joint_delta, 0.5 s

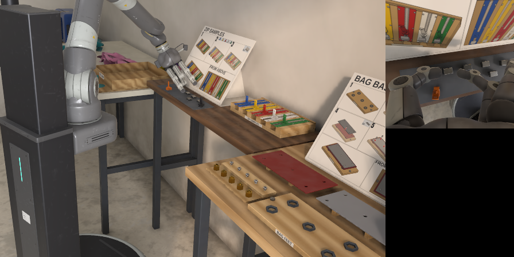R joints -42 30 -29 100 -32 48 141, 673 83 884, 34 -36 -87, -55 -82 12, 31, tips 0 -29 158, 30 125 157, 0 26 160, -30 123 159. Torso joints 620. Camera -727 -1152 1406, 72 59 -37, 65 -76 5

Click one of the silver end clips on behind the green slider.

R498516500510506473520489t500505500i500500500m500495500r500502498
